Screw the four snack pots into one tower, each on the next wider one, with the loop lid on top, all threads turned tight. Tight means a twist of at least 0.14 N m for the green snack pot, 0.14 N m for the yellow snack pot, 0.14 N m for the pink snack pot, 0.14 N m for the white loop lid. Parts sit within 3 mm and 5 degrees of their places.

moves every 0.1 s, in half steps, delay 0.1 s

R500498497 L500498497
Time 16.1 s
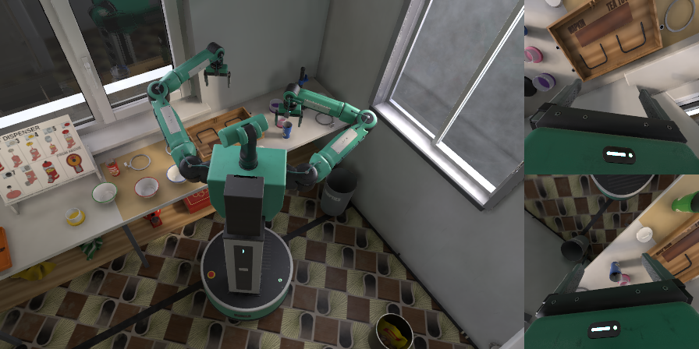C553 R544843585500600500400500508110e629801549 L449829643501600499400501507110e387787575

B501497498
B504491491
B508481482
B511471473
B514461465
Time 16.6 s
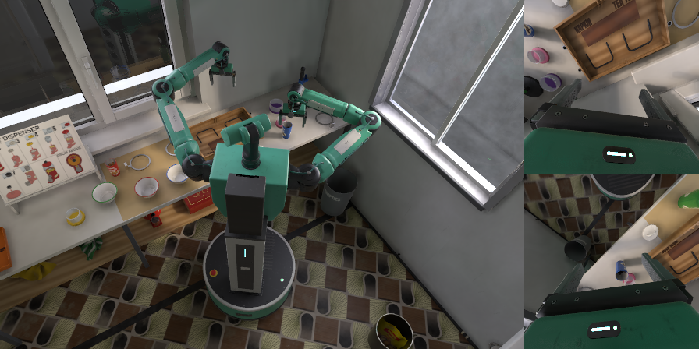C553 R556843585500600500401500512110e639801544 L463829647501600499401501512110e399787582

B517453458
B520446452
B521441447
B522437442
B523435440
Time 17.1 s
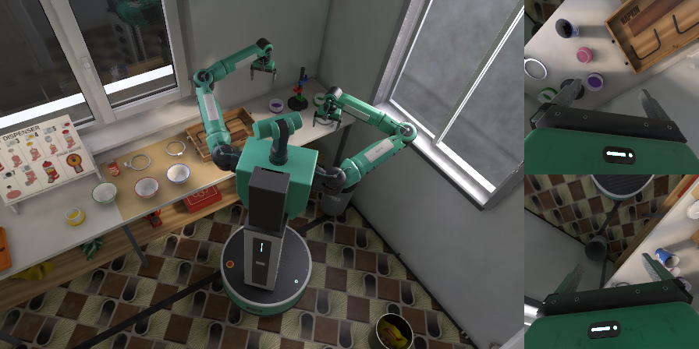C553 R605843578500600500405500530110e680801524 L526829656500600499404501529110e450787603

R501498496 B524434439
B523434440
B522436442
B521440446
B519446451
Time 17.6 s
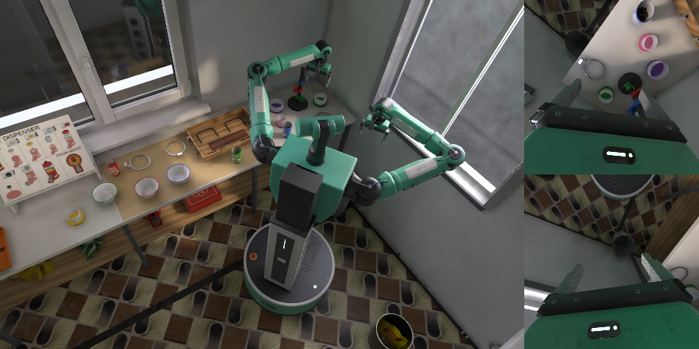C553 R661843559500600500413500549110e721801490 L600829652500600499413500549110e514787617

B517453457
B515461464
B512470472
B508479480
B504489490
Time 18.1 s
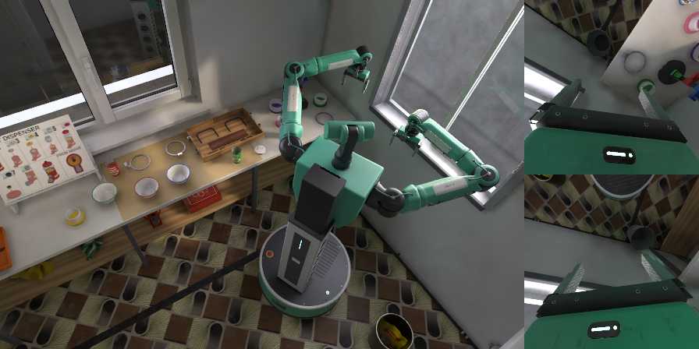C553 R690843543499600500420500559110e742801468 L641829643499600499419500559110e551787618

hold
hold
hold
hold
hold
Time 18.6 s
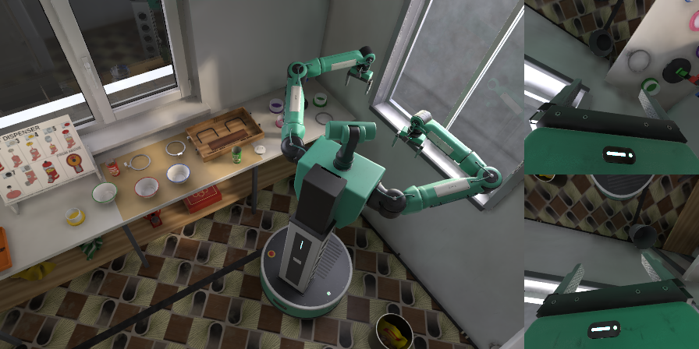C553 R690843543500600500420500560110e742801467 L641829643500600499420501560110e552787618

hold
hold
L494500500500498500496
L476510505499484501500
L454522514497464503500
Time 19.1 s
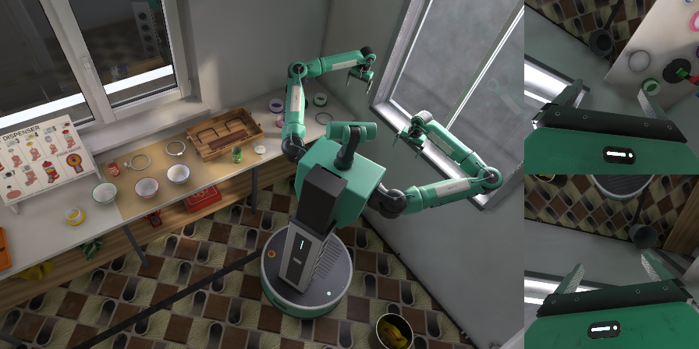C553 R691843543500600500420500560110e742801467 L640830643499600499417500556106e551788618

L424534522496442502500
L404544525494428500500
L390552523492418500500e404526502
L389552521492416500500
L389552518492414500500
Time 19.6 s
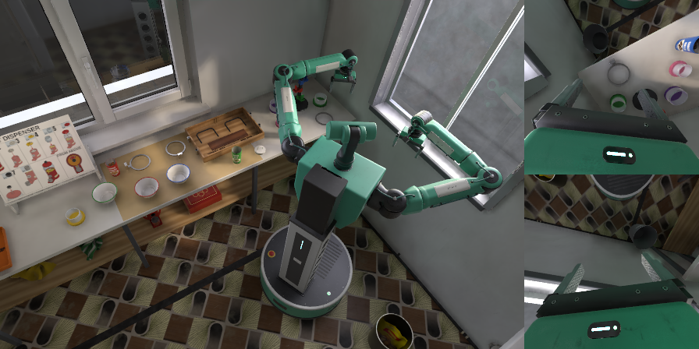C553 R691843543500600500420500560110e742801467 L616842649501600493400501495106e528793619

L390552517491414497500
L389552515493414496500
L389552515493414496500e396538470
L390552514491414495500e400536463
L391552515493414493500
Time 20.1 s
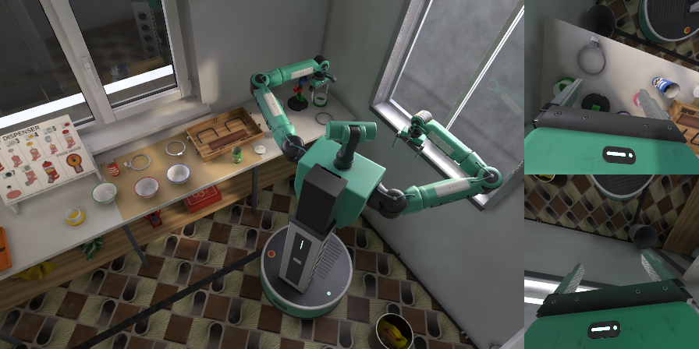C553 R691843543500600500420500560110e742801467 L587856653512599490433500426106e500804612

L393552522496414493500
L395552529498414493500
L396554537498416493500
L398554544500416492500
L402554553500414492500
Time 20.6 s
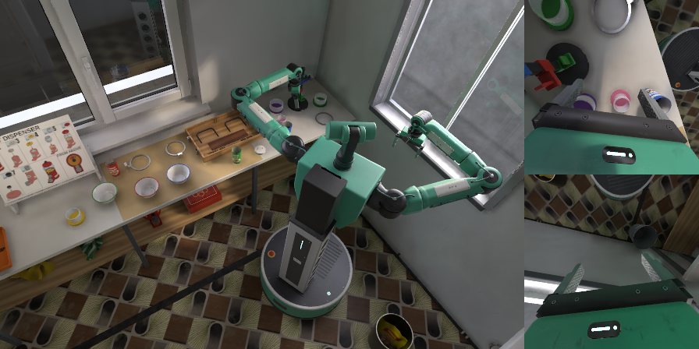C553 R690843543500600500420500560110e742801467 L559871662522597501504500400106e478817598

L405552562503414491500
L414552564504418493500
L422550561504426493500
L440538548504442496500
L457526531504460498500
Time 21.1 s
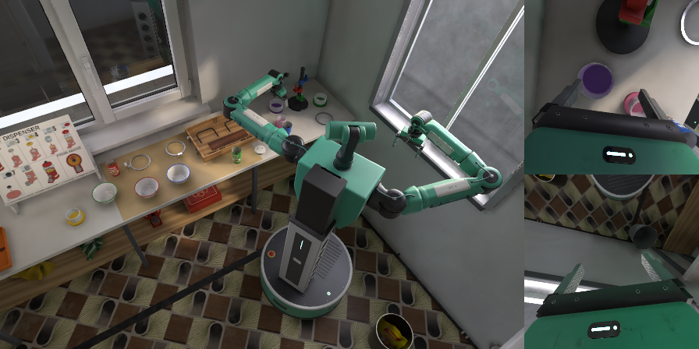C553 R690843543500600500420500560110e742801467 L537885678522596519567499426106e471822592

L479510513503480500500
hold
L501496499
hold
hold
hold
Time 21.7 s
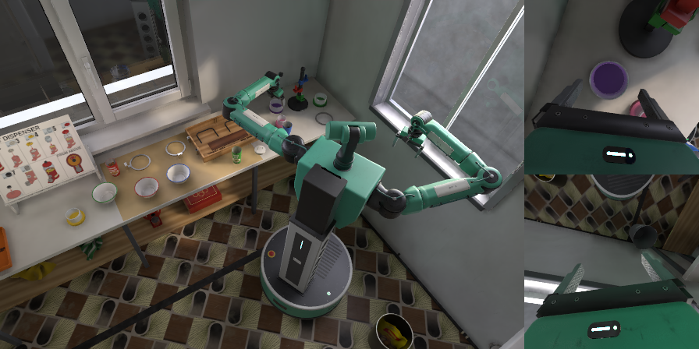C553 R691843543500600500420500560110e742801467 L534886680520596522573500432106e471823591

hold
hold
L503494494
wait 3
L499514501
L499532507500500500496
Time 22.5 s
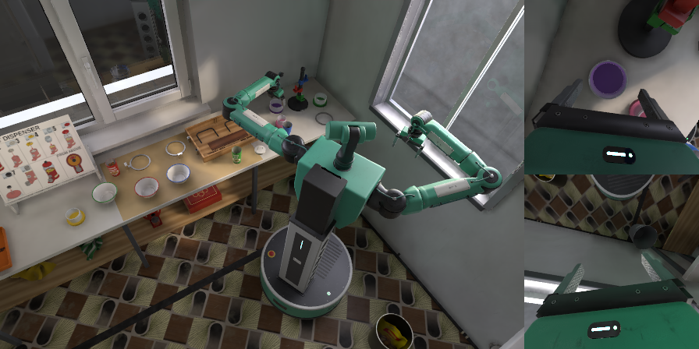C553 R691843543500600500420500560110e742801467 L535887679520596522573500432106e471823591

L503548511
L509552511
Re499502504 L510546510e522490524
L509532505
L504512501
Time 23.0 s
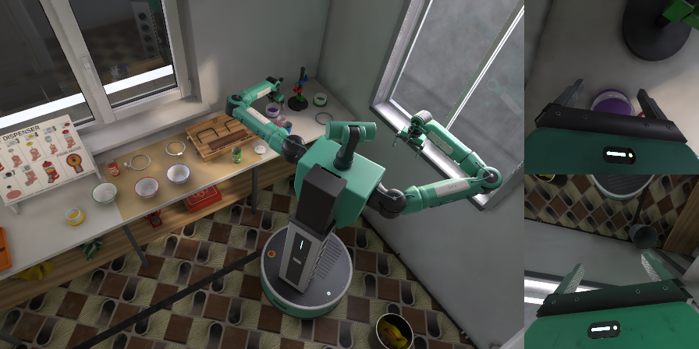C553 R691843543500600500420500560110e742801467 L536899683520596522573500432102e475821596

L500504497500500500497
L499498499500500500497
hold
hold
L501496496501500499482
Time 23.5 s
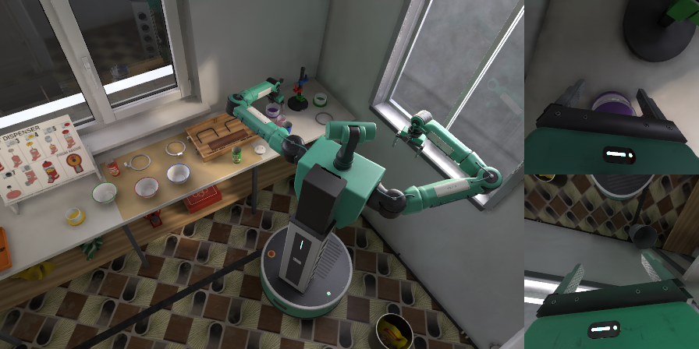C553 R691843543500600500420500560110e742801467 L536900683520596521573500432099e476821596

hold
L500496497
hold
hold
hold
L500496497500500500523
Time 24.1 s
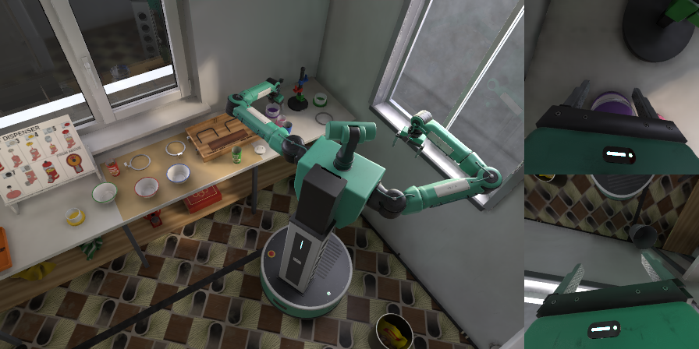C553 R691843543500600500420500560110e742801467 L536900683521595522573500432081e475821596

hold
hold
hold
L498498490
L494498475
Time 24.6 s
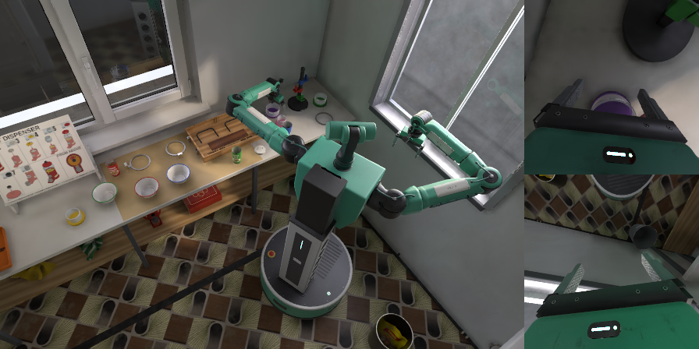C553 R691843543500600500420500560110e742801467 L536900682521595521573500432104e475822596

L485496464
L476496458500500500497
L471498461
L474500467
L484498479
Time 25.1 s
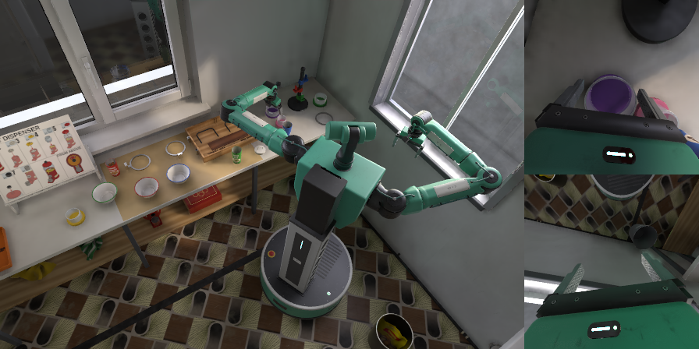C553 R690843543500600500420500560110e742801467 L530900673521595522573500432101e467825587

L494498489
hold
hold
L500496497500500500480
hold
hold
